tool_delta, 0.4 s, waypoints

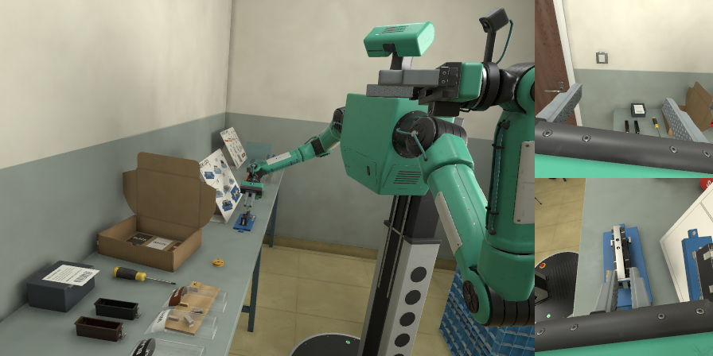R -42 553 1472, -10 59 -80, -99 0 12, 17. L 172 -19 518, -98 7 16, 17 13 98, 110. Base. Camera 623, 3 27 96, 100 -9 0

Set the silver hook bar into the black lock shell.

R491500509499500500483 L499499500 B500500500
